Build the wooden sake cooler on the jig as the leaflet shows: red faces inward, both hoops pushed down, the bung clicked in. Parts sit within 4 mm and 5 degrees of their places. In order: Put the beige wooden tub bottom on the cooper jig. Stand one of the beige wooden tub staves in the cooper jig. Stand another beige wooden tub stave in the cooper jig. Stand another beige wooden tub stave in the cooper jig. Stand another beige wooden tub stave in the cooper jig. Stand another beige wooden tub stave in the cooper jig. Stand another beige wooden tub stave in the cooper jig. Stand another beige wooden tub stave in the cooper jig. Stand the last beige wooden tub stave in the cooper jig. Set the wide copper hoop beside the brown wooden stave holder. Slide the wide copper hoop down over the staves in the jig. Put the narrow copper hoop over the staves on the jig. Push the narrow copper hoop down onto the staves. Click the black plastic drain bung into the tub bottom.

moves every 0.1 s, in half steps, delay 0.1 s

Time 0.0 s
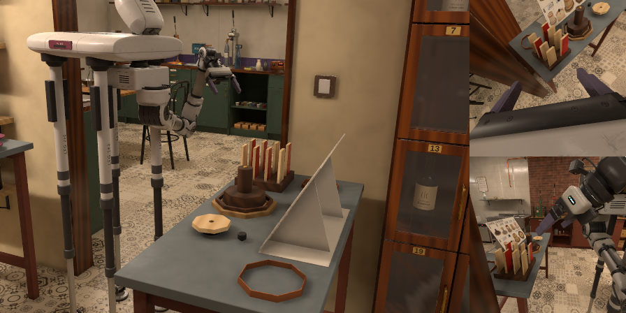C516 R496571732542566438417500444110e445618775

hold
B500499501
B500497502
B499494504
B499490506
B499487508
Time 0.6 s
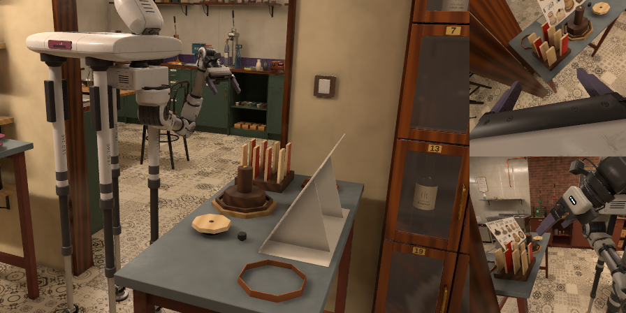C516 R496571732542566438417500444110e444618774

B499484510
B499482512
B499479514
B498476515
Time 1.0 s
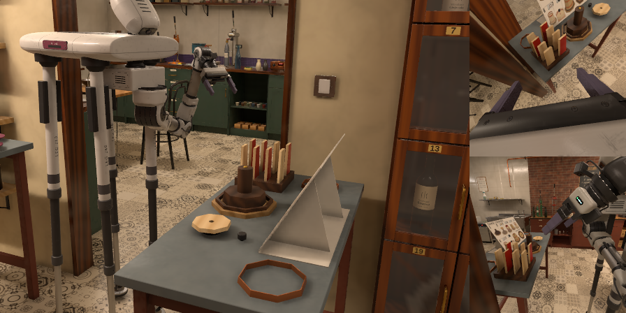C516 R491571730545566439419500441110e436618770

B498473517
B498471519
B498468521
B498466522
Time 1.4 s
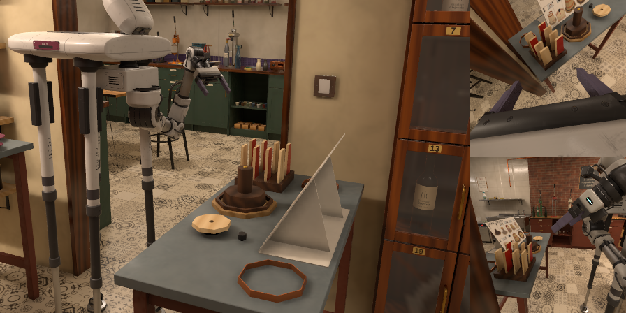C516 R483571726548566442423500437110e426618763

B498464523
B498462524
B498460525
B498459526
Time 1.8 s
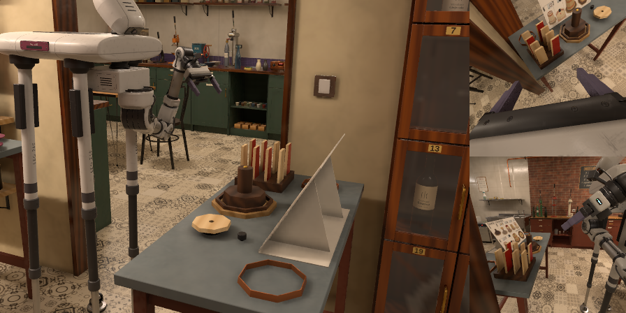C516 R475571722551566445427500432110e418618756

B497458527
B497457528
B497456529
B498455529
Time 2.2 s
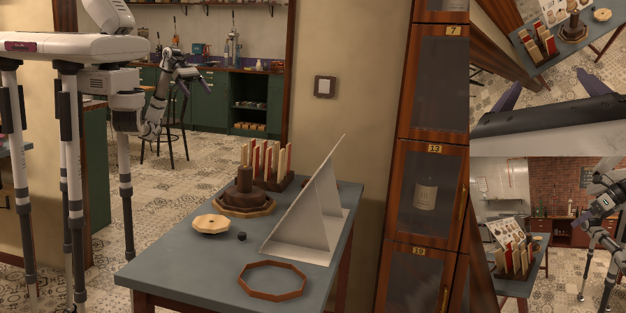C516 R465571715556566449432500426110e405618744

B498455529
B498454529
B497454529
B497455529
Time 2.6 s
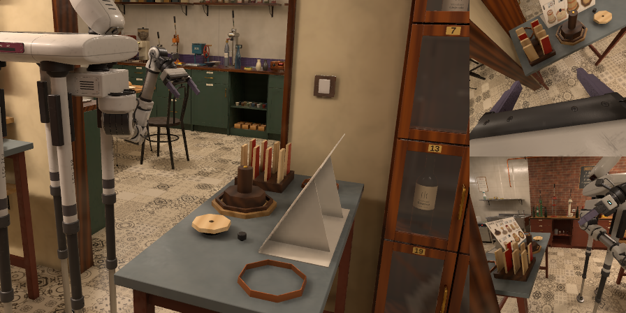C516 R453571706560566455440500420110e389618727

B498456529
B498456529
B497456528
B497457527
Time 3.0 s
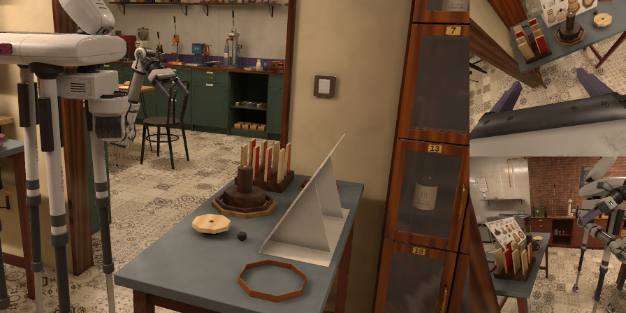C516 R444571697564566461447500415110e378618713

B498459526
B498461525
B498462524
B498464524
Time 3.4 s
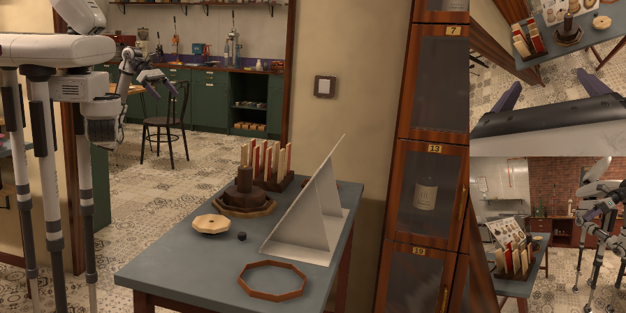C516 R436571688567566466454500411110e369618699

B498466522
B498469520
B498471519
B498473518
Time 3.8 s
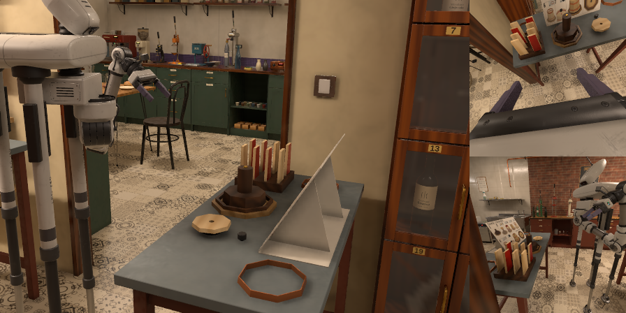C516 R430571681569566470459500409110e364618690

B498476516
B498479513
B499481511
B499484510
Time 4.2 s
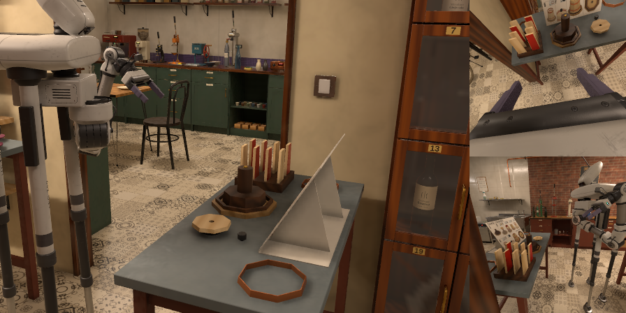C516 R426571676570566473464500407110e359618681

B499487509
B499491506
B500494504
hold
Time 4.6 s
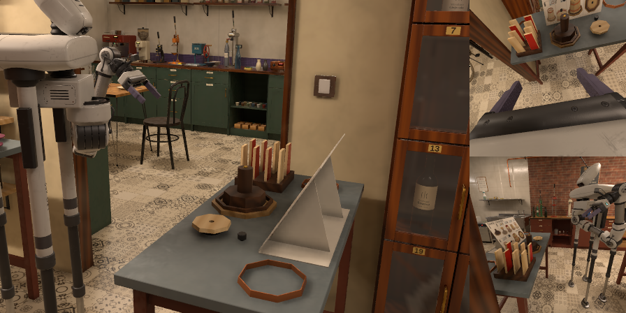C516 R424571672571566475466500406110e357618676

hold
hold
hold
hold
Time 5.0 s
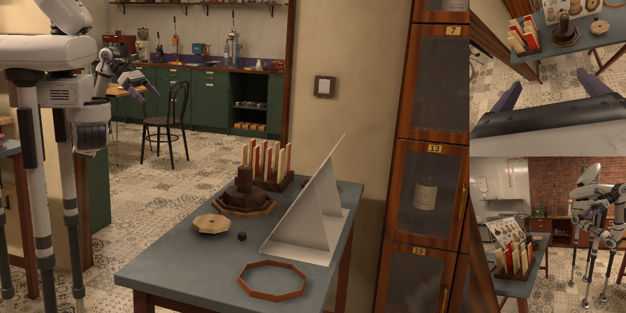C516 R424571672571566475467500406110e357618676

hold
R503500499
R508498493500504500500
R514496485501508503500
R520496479501510503500e505484507
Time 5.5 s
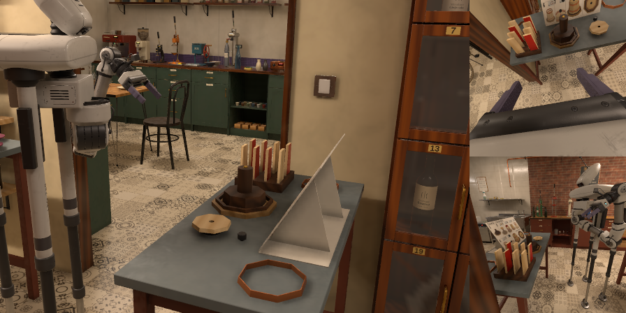C516 R425570671570566474465500406110e358618676

R525494473501514503500e504482509
R532494465500518504500e510478512
R538492457499520506500e517472515
R541494447499522506500e521468515
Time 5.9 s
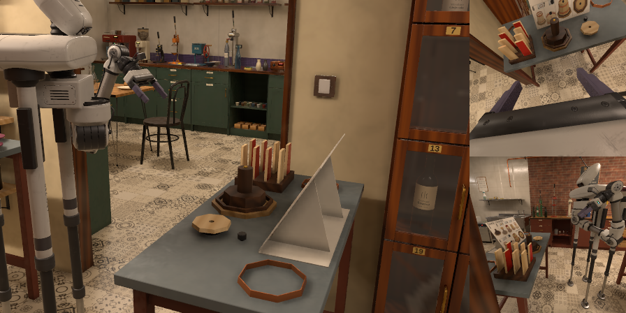C516 R432569663563569465453499412110e360612679

R543494439496526507500e523466516
R545496431495528509500e525460517
R545498422495530511500e529456517
R542500414494532512500e532450516
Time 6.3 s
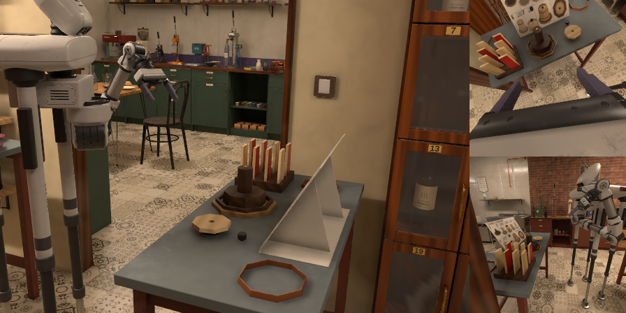C516 R440568650552571453438494422110e364606682

R541504407492532516500e535444516
R540508399490532520500e544446516
R541512390487532520500e552442513
R545518382485532520500e560442510
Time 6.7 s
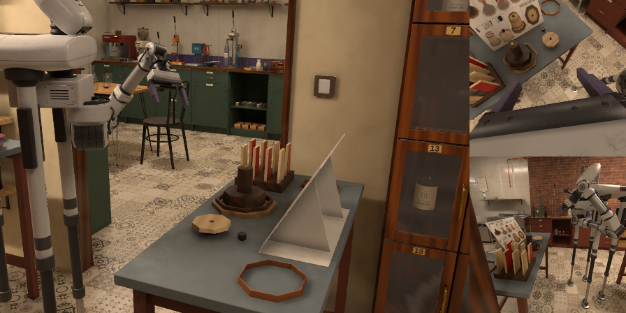C516 R451570626526573437421477442110e375590686

R552526376483528516500e572448505
R566534376483524507500e578458502
R579542381482518495500e585474496
R588548386484512483500e586498495
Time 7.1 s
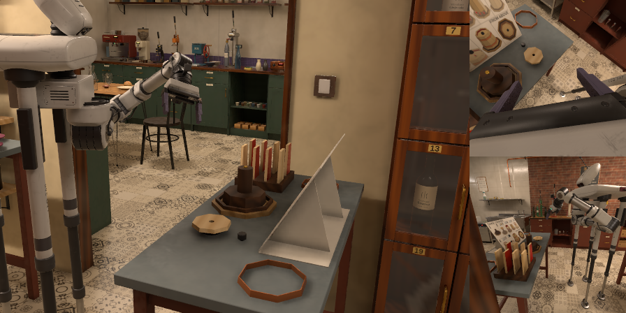C516 R464577600508566425414466461110e392581687

R592552390483510471500e589518489
R594550391484510460500
R590544386484508452500
R580536379482510443500e586544472
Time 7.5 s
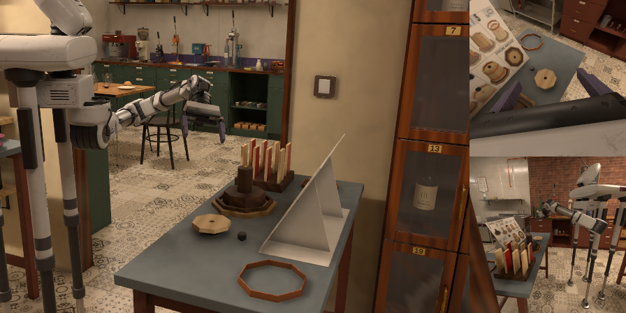C516 R482587579515556418406482470110e408584685

R566528372480512438500e582544468
R547518365477514434500e585552458
R522508356474516433500e584556451
R496498354470518431500e580556445
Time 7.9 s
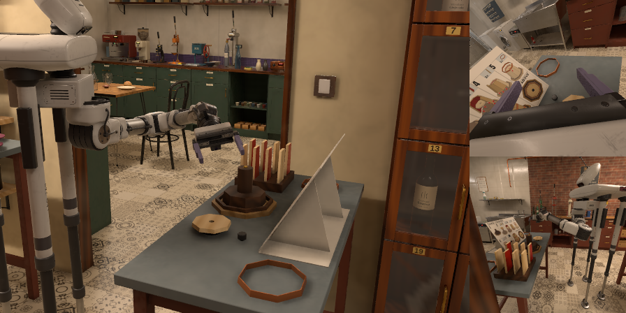C516 R494592551527533409404522480110e427595677

R468486356467518429500e577554438
R445472366463518427500e570554435
R423458386460518425500e561548434
R418448415460516425500e550536442
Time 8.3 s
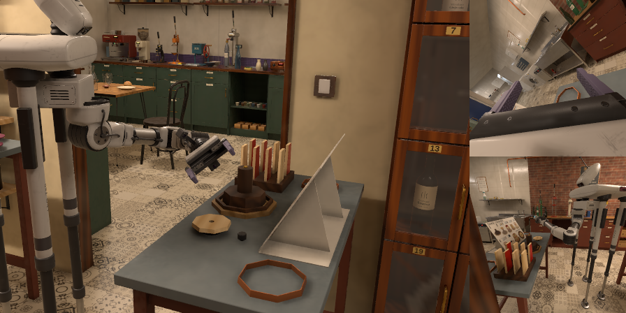C516 R484587518519491402429568480110e447608661

R420442445461512428500e538524452
R431440473462508429500e529506465
R441442497468506427500e522490480
R452450511477506427500e515478492
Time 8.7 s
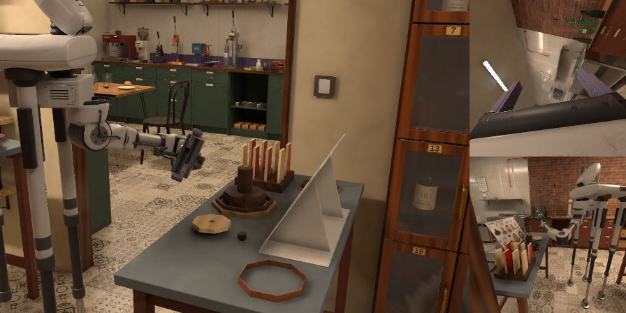C516 R469574511498460408471588462110e453610653

R457460518481506427500e511474497
R460474522487506428500e506466505
R461490523492506428500e504466505
R461506523498508429500e502462510
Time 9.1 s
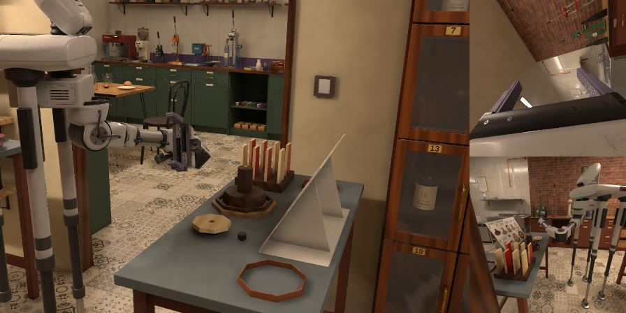C516 R459568516472459413518587453110e455604654

R467524521504510430500e503462504
R472538519510512429500e503466504
R481552519515512431500e503464504
R490566520520512434500e503462504
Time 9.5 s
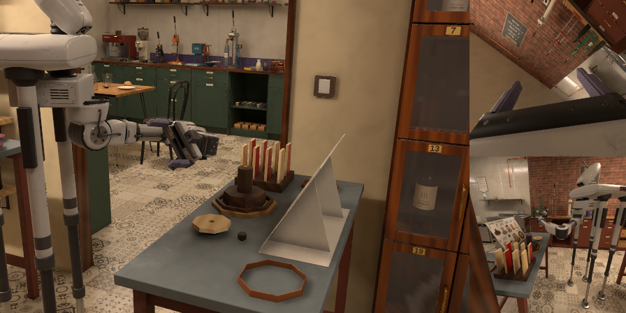C516 R454575520451481415552572454110e455598655

R496574521527514435500e505464498
R500582522531516435500e507462495
R501588525535520437500e510454489
R501592528538524439500e516448481
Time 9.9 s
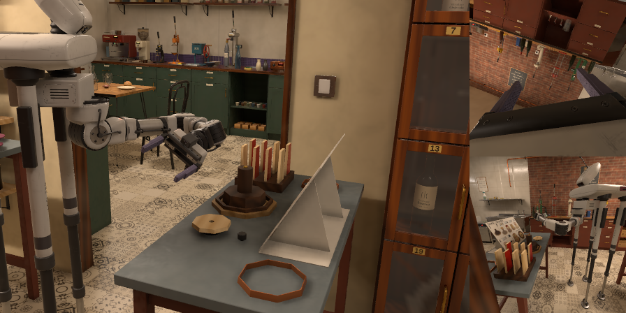C516 R453591525443524422577549459110e456591655

R501592530543526439500e519450476
R500588531544530440500e522450471
R504582536546532441500e524446463
R511574539546534441500e525444452
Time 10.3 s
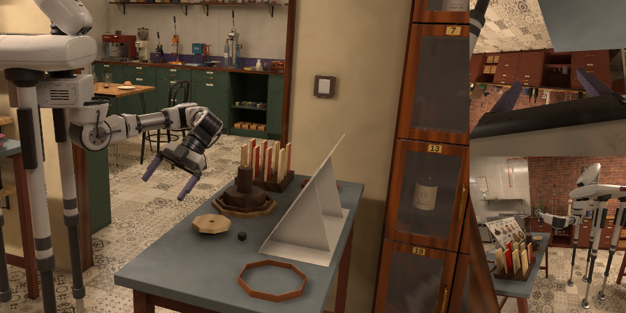C516 R453613533453575453584523452110e461578648

R517562542545536442500e523446451
R525550542547534443500e523448447
R534536540544532444500e520450439
R541522534543530448500e518454444
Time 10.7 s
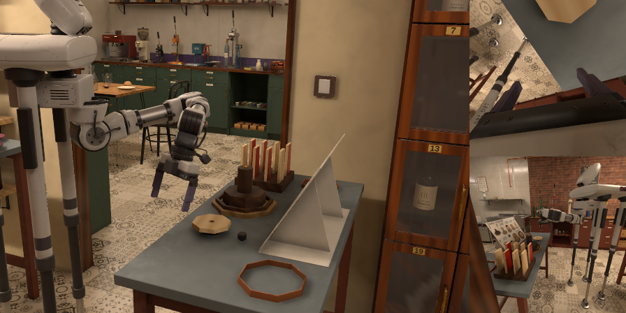C516 R458624541479597487577509437110e465569640

R547510531539528450500e514460446
R549498527537524454500e511464447
R549488523534520455500e509468451
R549482518531516457500e507472456
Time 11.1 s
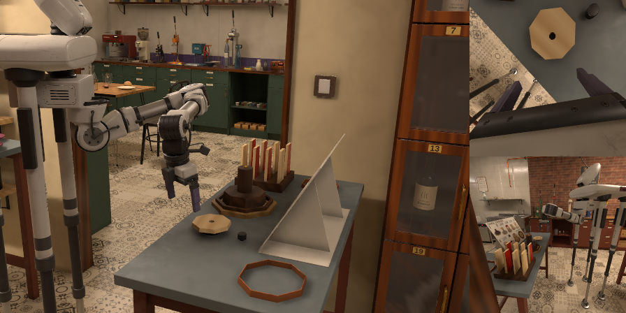C516 R469624548520596519564502423110e468559626

R544478516528512463500e506478462
R539474511525510465500e504480466
R535472507521510468500e502482470
R531472505518508473500e502484474
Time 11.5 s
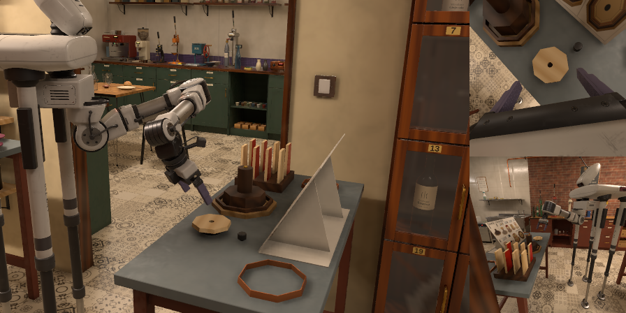C516 R478620551543584532558501419110e469556620

R525472504516506477500e501488476
R521476504513504480500e499488479
R515480501509504482500e499492484
R511484501506502488500e501496489
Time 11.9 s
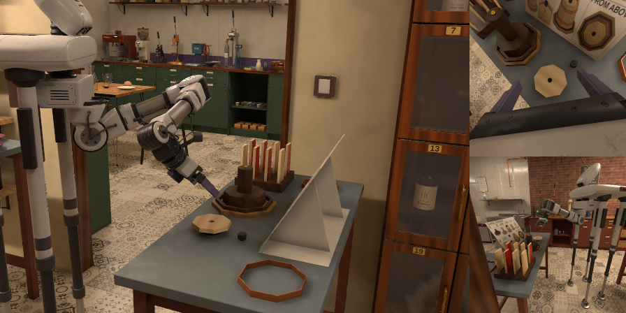C516 R483614551559571539555500416110e469552615

R506488501505502491500e500496491
R503494499e499498493
R501498498501500498500
hold
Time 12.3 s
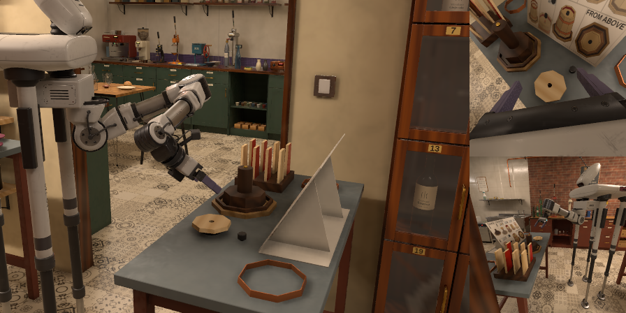C516 R484612551562568539554500416110e469552614

hold
R501504503
R504518506
R506536510
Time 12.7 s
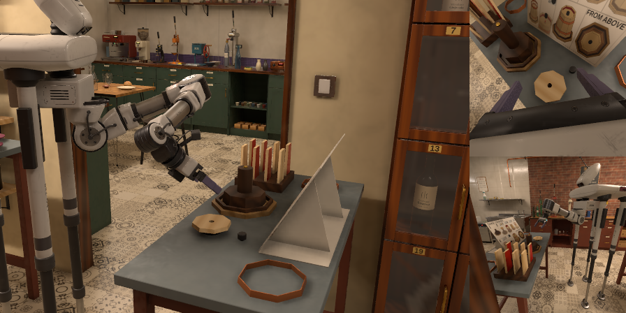C516 R484613551562568540554500416110e469552613

R510558516
R512574520
R513578518503498499500e506510492
R511572514e504502484
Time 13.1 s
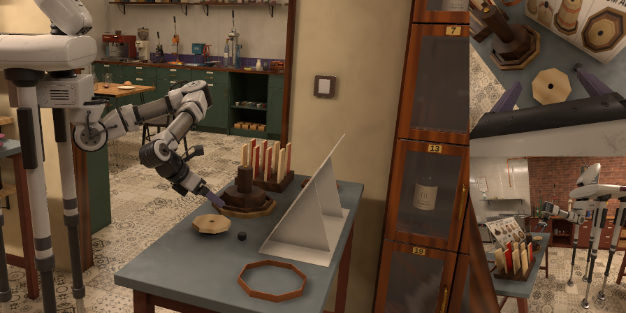C516 R487628556562567541555501416110e471557614

R506554510e505508491
R501540507
R501520503
R500506500
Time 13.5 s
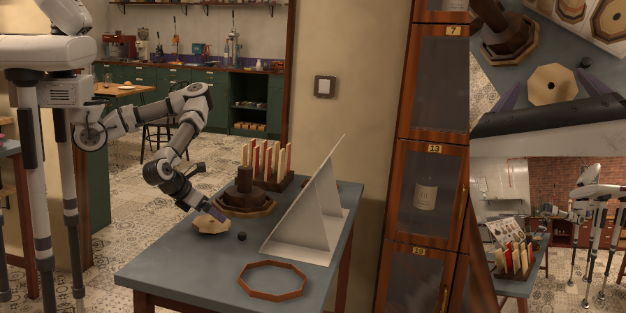C516 R488637557562567541555501416110e472559612

hold
R500500500
R500502500
R501508498499498502500
R502516496
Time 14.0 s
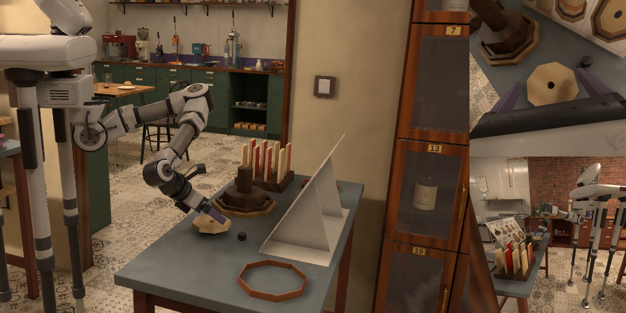C516 R488637557562567541555501416110e472560612

R501520498
R498518499
R498516499
R500514500
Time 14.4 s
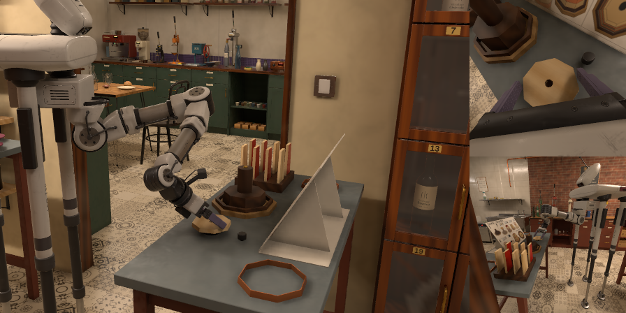C516 R488641557561567541556501417110e473562611

hold
R500502500
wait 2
R500500500500500500460
R500500500500500500460
R500500500500500500460
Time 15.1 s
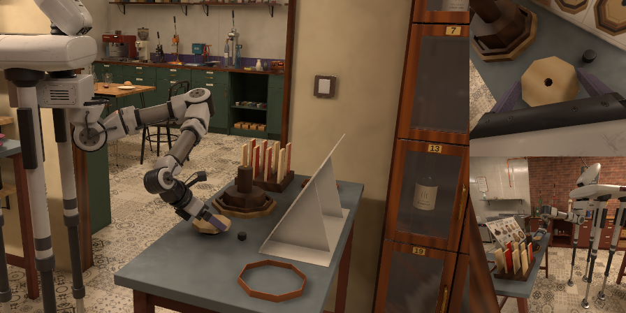C516 R488643557561567541556501417110e474563611

hold
R500500500500500500490
R500500500500500500490
R500488500500500500490
R500466500
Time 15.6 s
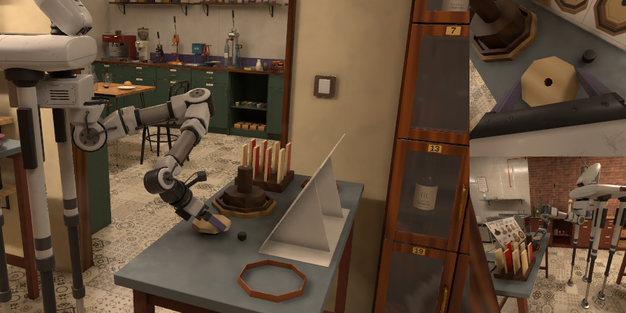C516 R488643557561568541556501417107e474563611

R504446506500502500500
R513436518502506501500
R526428532502510501500
R537422546500512500500
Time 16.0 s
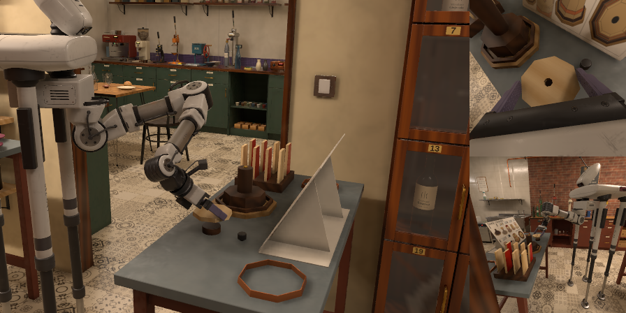C516 R489633558562568540554501416107e471557616

R539418556500514500500e451474605
R536416561501514498500e444486609
R534424569501512498500e442502605
R534438578501508498500e441516602
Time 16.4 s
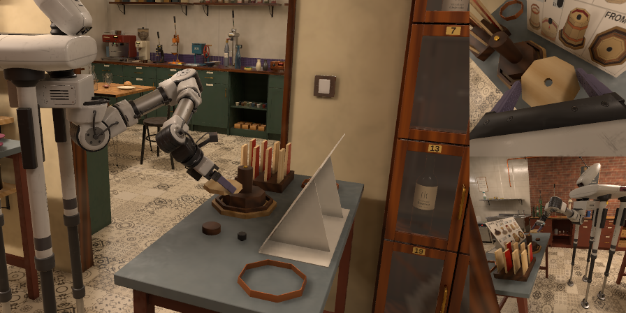C516 R497615570565568534545501411107e460549636

R537456589e435516595
R540474597501502498500
R544490599
R544502599500502500500
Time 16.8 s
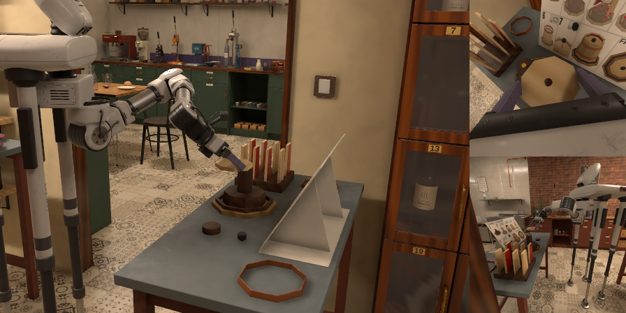C516 R504605588567568531541501409107e445552657

R539510585500502500500
R529514562
R517512536
R508506515
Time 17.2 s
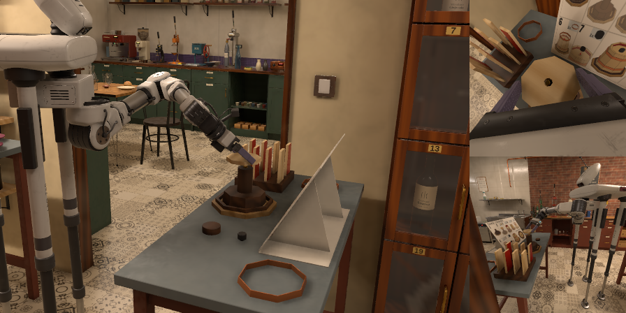C516 R513607606567568530540501408107e433557669

hold
hold
R499504497
R502510496497500501500
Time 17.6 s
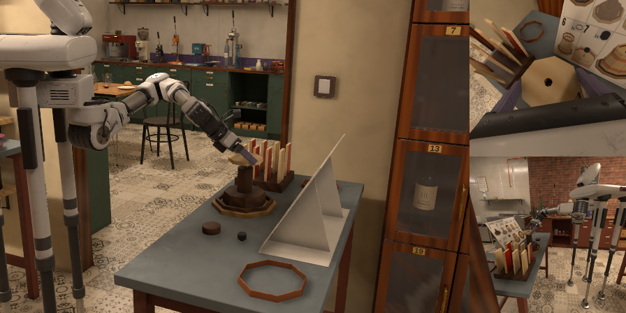C516 R514608608567568530540501408107e432557670

R501514498
R500516500
R500514500
R500512500
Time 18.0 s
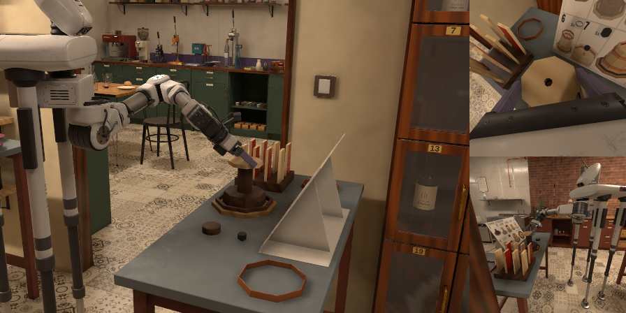C516 R514611608567568529540500408107e433559670

R500512500
R500510500
R500506500
R500504500
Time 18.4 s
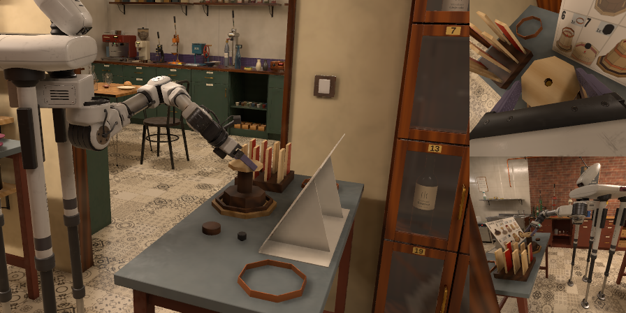C516 R514613608567568529540500408107e433560670

hold
hold
R500500500500498500510
hold
R500498500
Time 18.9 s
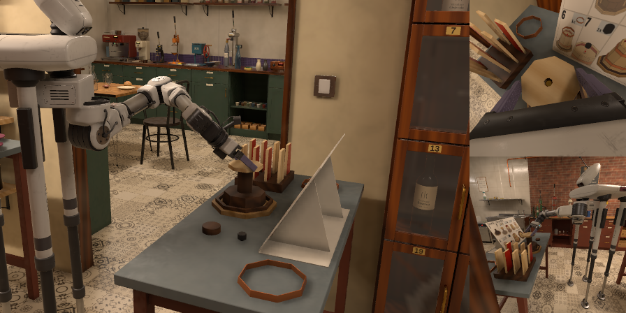C516 R514613608567568530540500409107e434560670

R500482500
R499466502
R498460508498492504500
R498460521497484505500
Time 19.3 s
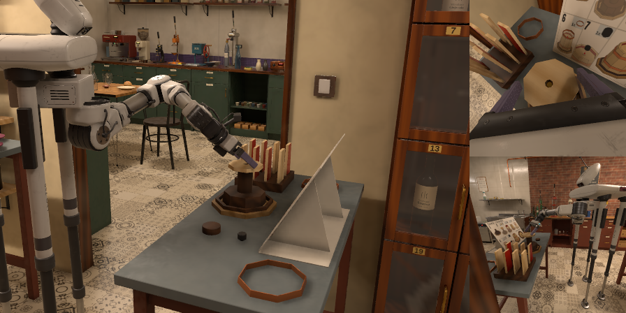C516 R514610608567568530541500409110e433559670

R499460549496476507500
R501460577496470507500
R501466595496466507500
R500478606494464508500
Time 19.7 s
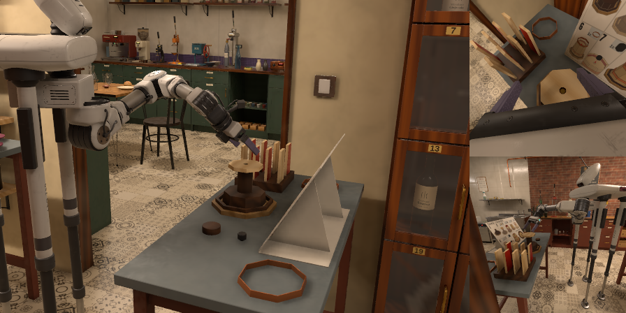C516 R514600620556573540558500419110e428554671

R501490611494462508500
R501498611494464508500
R501506611495464506500
R501514611493464505500
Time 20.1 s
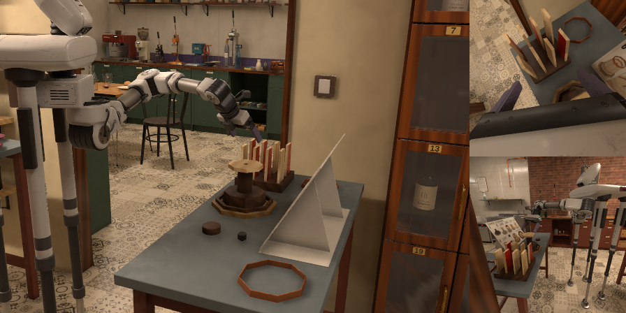C516 R514598644539578549578501437110e422555674

R501520604493466505500
R498522591494470504500
R498518560496476503500
R500514531496484503500
